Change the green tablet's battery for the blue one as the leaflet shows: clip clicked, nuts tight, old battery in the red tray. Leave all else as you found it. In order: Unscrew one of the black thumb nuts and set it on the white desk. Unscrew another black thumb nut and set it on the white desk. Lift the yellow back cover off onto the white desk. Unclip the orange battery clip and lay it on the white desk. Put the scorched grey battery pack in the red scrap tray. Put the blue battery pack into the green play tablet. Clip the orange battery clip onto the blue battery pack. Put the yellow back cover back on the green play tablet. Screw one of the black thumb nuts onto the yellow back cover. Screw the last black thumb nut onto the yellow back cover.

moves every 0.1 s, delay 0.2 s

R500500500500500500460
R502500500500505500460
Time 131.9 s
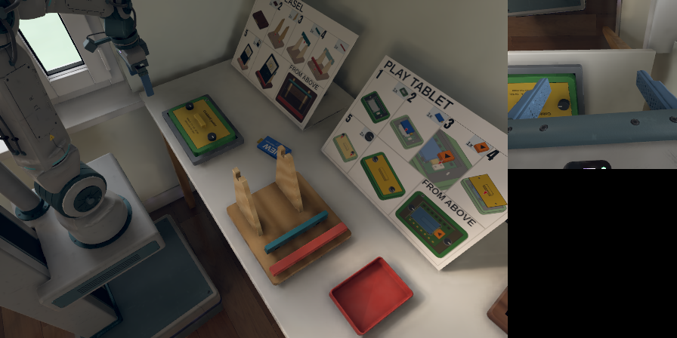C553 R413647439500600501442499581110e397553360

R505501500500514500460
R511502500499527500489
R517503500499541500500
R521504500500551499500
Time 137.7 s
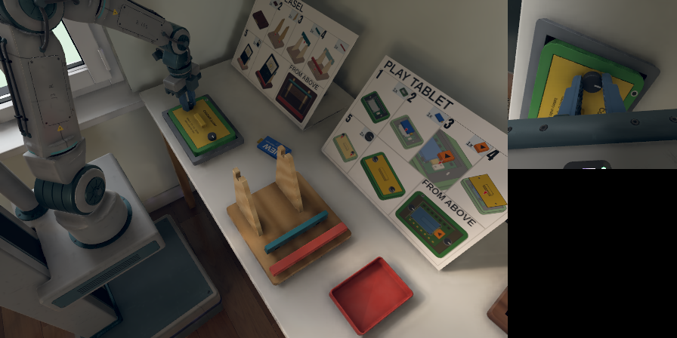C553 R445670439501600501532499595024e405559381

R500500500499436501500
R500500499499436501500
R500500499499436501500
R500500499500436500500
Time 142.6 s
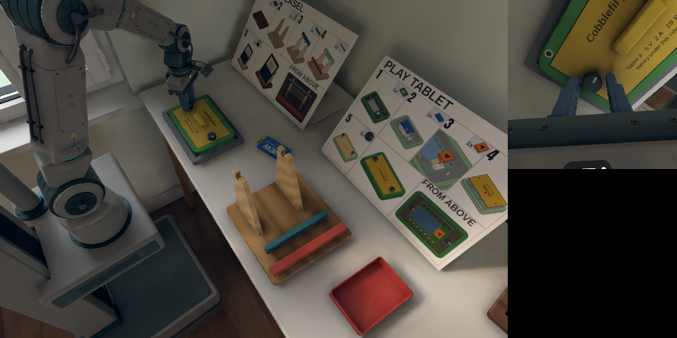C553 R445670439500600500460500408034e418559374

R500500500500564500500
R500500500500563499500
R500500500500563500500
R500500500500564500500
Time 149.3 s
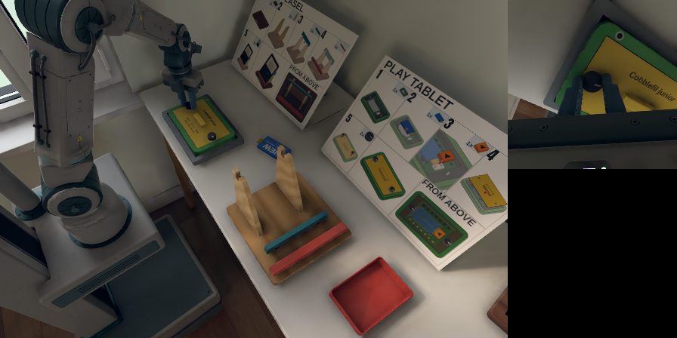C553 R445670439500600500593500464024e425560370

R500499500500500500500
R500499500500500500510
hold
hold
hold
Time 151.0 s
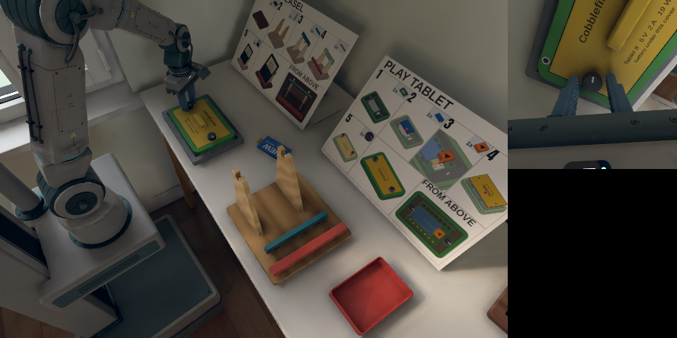C553 R445669440500600500446500416034e418559374

R500500501500563500500
R500500500500564500500
R500500500500564500500
R500500500500564500500
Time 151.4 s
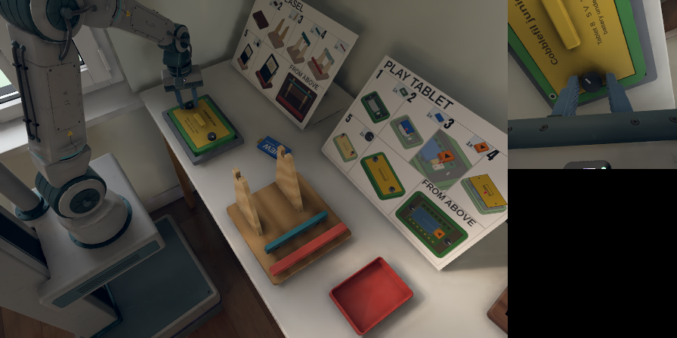C553 R444669440500600500401500488034e414559375

R500500500500564499500
R500500499500564499500
R500500500500564500500
R500500500500564500500
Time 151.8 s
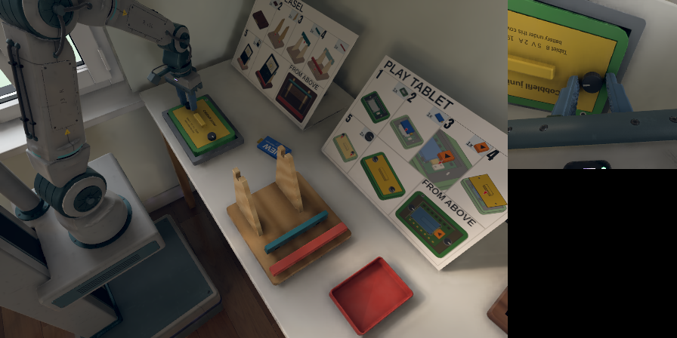C553 R445669440500600500429500570034e412558377

R500500500500563500500
R500500500500563500500
R500500500500564499500
R500500500500564499500
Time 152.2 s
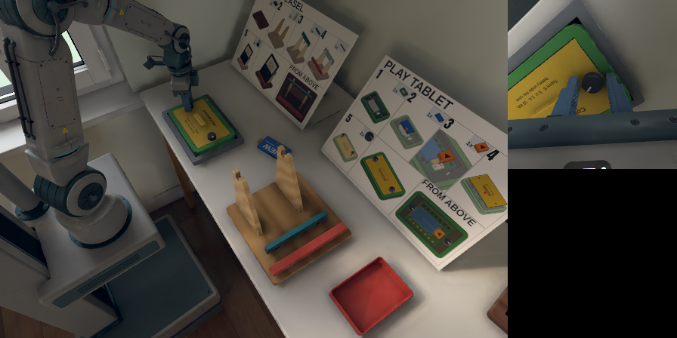C553 R444669440500600500520500598034e408559379

R499500500500564499500
R500500499500564500500
R500500500500564500500
R500500500500564499500
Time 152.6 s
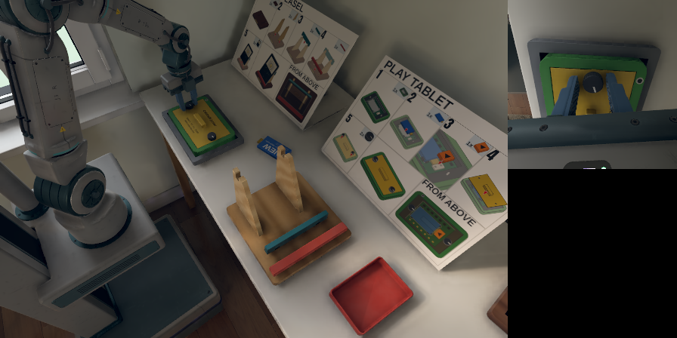C553 R444669439500600500589500546034e406559380

R500499500500560499500
R500500500500554499500
R500500500500540500500e491501505
R500500500500520500500
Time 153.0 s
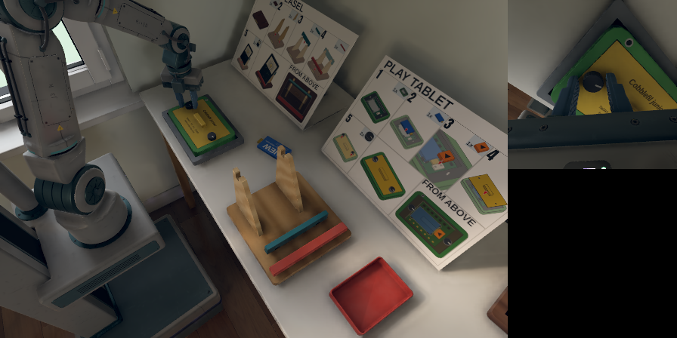C553 R444669440500600500596500473034e404559382

R500499500
hold
R500500500500500500500
R500500500500500500466
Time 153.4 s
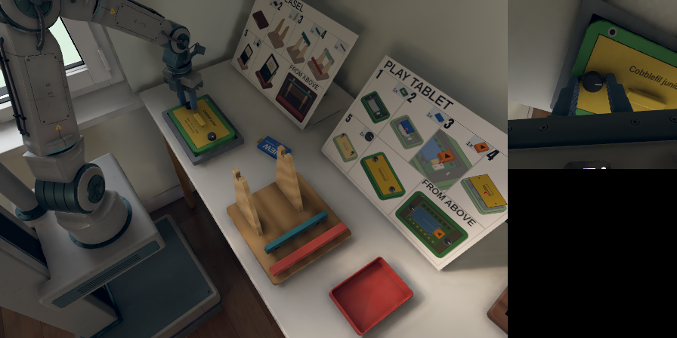C553 R444669440500600500586500449034e401559383

hold
R500500500500497500500
R499500500500482500500
R500500500500463500500
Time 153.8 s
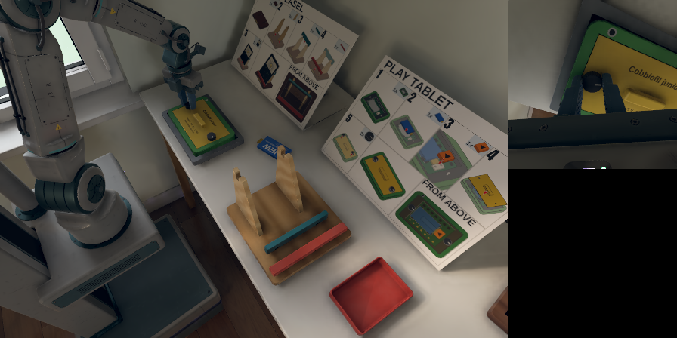C553 R445669440500600500586500449024e401559383

R500500500500448501500
R500500500500440501500
R500500500500437501500
R500500500500436501500
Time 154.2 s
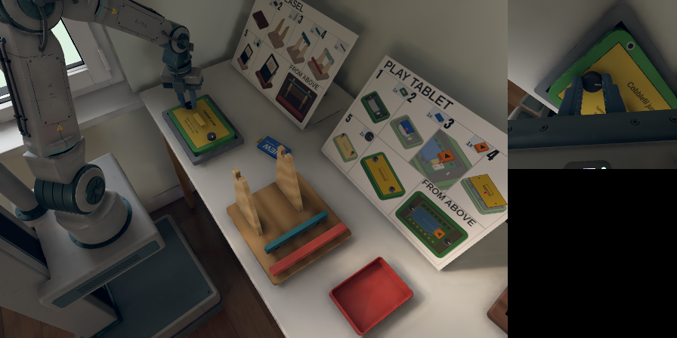C553 R445669440500600500600500500024e403559382

R500500500500436501500
R500500500500436501500
R500500500499437501500
R500500500499436501500
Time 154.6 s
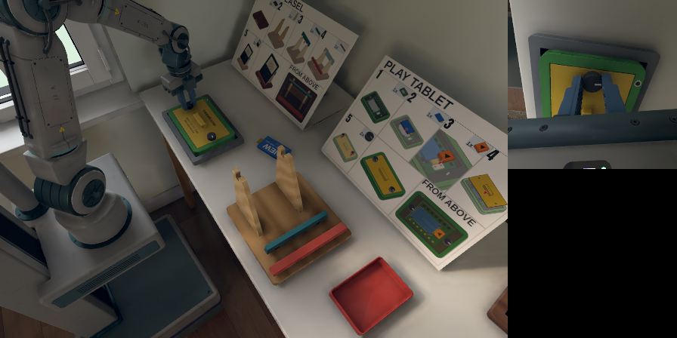C553 R445669440501600501554499584024e406558379

R500500500499436501500
R500500499499436501500
R500500499499436501500
R500500499499436500500
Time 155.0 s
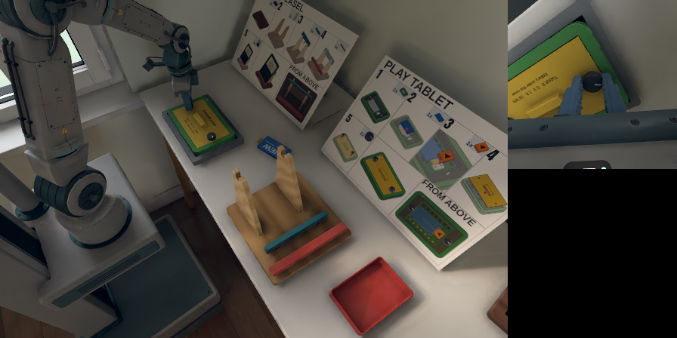C553 R445669440500600501479499598024e409558378

R500500500499436500500
R500500500499436500500
R500500500500436500500
R500500500500436500500
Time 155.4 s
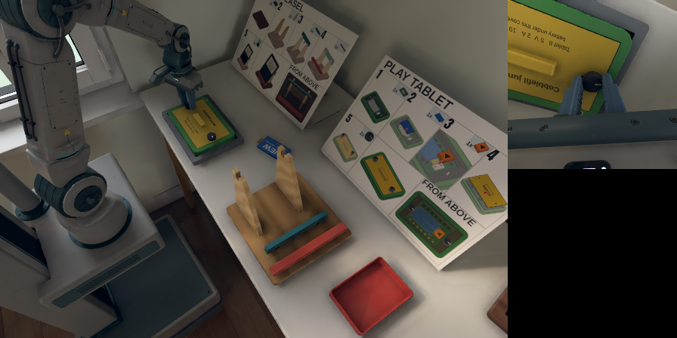C553 R444669440500600500406500535024e412559377

R500500500500437500500
R500500500500437501500
R500500500500436501500
R500500500500436501500
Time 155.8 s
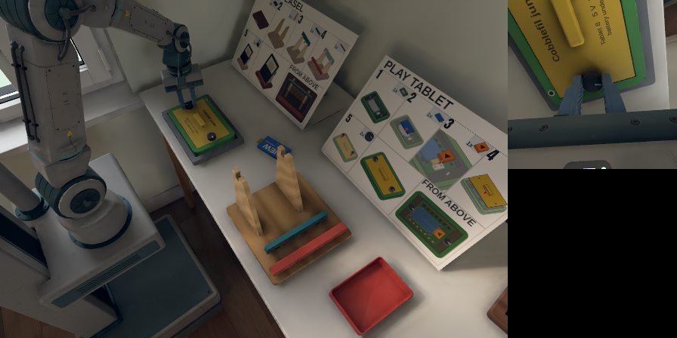C553 R444669439500600500409500459024e414559375

R500500499500436500500
R500500500500436500500
R500500500499436500500
R500500500499436500500
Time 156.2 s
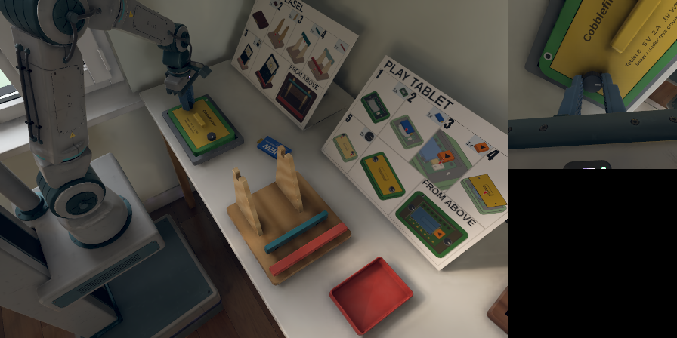C553 R444669439500600500474501403024e417559374

R500500500499436501500e507501497
R501499500499438501500
R501499500500446500500
R500500500500454500500
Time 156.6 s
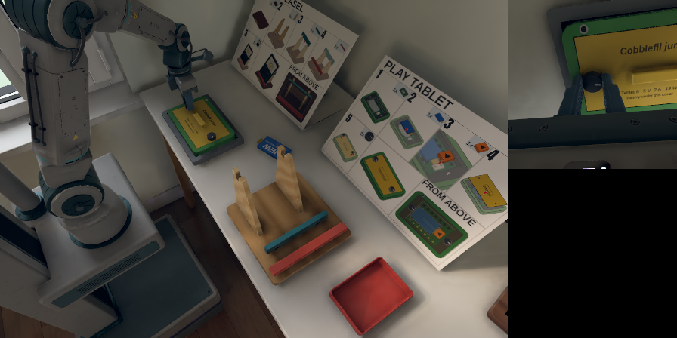C553 R444669439500600500559500419024e420559372

R500498500500468500500e511502493
R500495500
R500495499
R499497500500500500500
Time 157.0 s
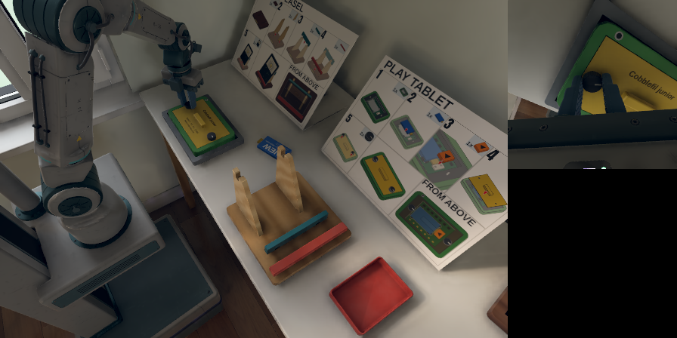C553 R445668439500600500593500464024e425560370

hold
hold
hold
R500496500500504500500
R500491501500510500500
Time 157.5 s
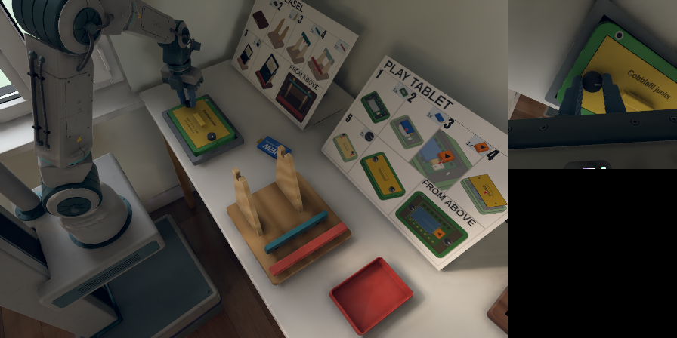C553 R445667439500600500593500464024e424560369

R497489505500522500500
R495490509500535500500
R493493513500547500500
R491496515500554500500
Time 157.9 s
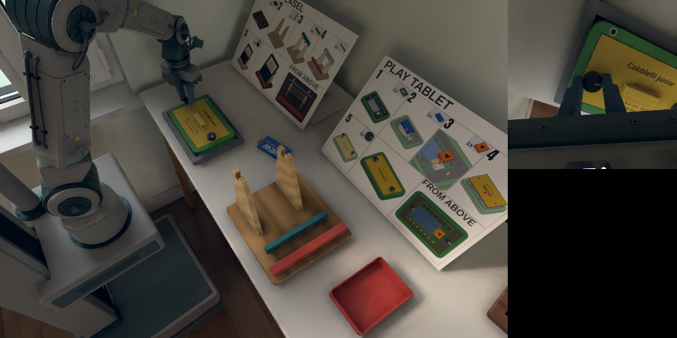C553 R444664441500600500579500439024e421559370

R491498516500556500500
R491500516500557499500
R492500515500557499500
R491500515500557499500
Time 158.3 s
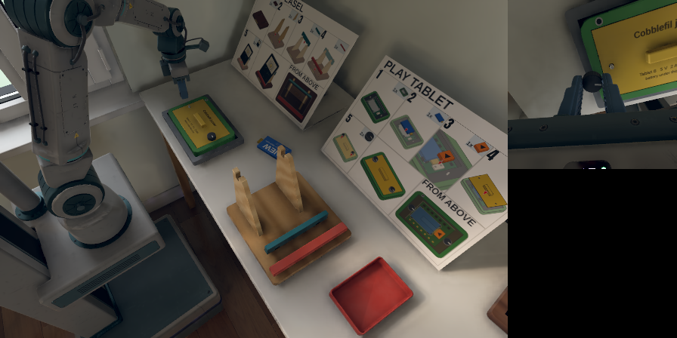C553 R440663446500600500524500403024e419559373

R492501515500557500500
R492502515500557500500
R492505514500557500500
R492506513500558499500
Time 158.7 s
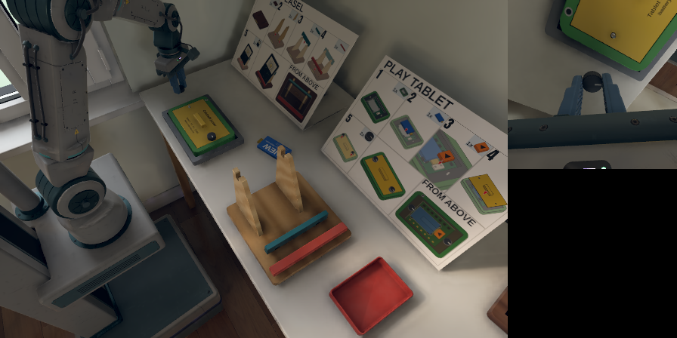C553 R437663453500600500448500415024e417560378

R493510512500558500500
R494512511501557500500
R496515509500556500500
R496517506500554499500
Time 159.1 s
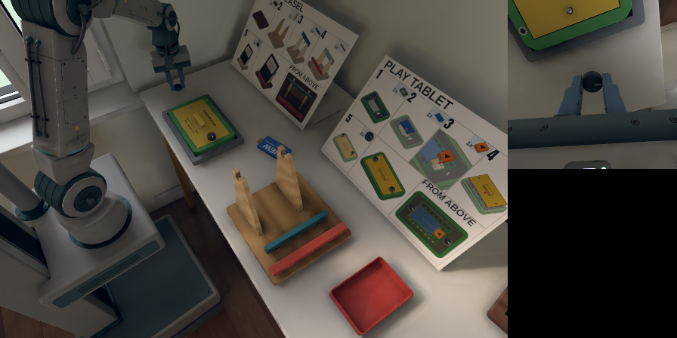C553 R433667458500600500401500488024e414562386

R498518504500545500500
R499518501501533500500
R500516500500518500500
R499513500
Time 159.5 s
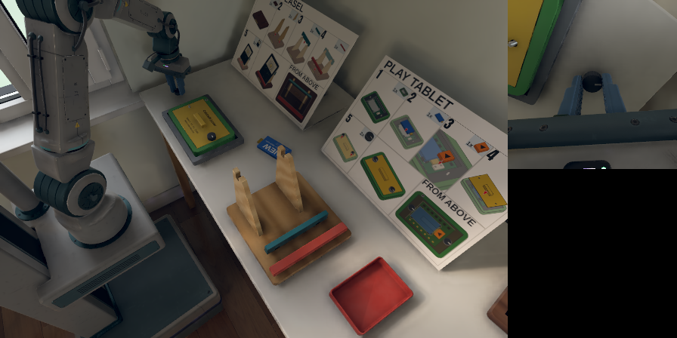C553 R432674460500600500413500549024e412565391

R500508500
hold
hold
R500500500
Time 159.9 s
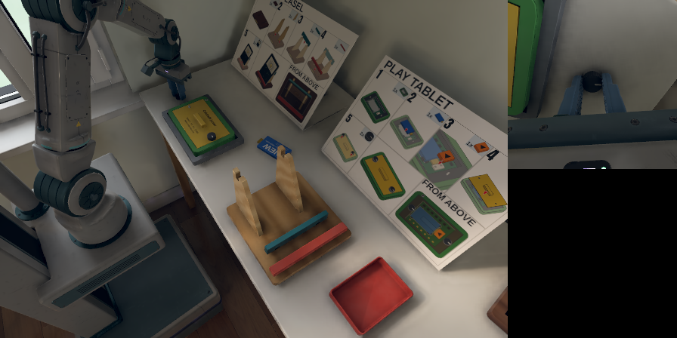C553 R432677460500600500416500554024e412566393

hold
hold
hold
R500500500500500500514
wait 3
R500497500500501500500
